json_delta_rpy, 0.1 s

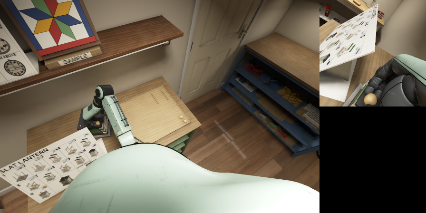R 578 220 190, -1 0 -100, 5 100 -1, 18, tips 19 38 148, 31 74 150, 8 75 150, -13 48 79. Base. Camera 97 -23 936, 52 -18 -83, -33 -95 0

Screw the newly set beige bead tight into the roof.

{"arm": {"position": {"x": -0.7, "y": -0.2, "z": -0.1}, "rotation": {"roll": 0.2, "pitch": -0.1, "yaw": -9.1}, "grip": 0.00, "thumb": {"thumb_x": 0.3, "thumb_y": 1.5, "thumb_z": -0.3}, "middle": {"middle_x": -0.4, "middle_y": -0.9, "middle_z": -0.1}, "ring": {"ring_x": 0.0, "ring_y": 0.0, "ring_z": -1.2}}}
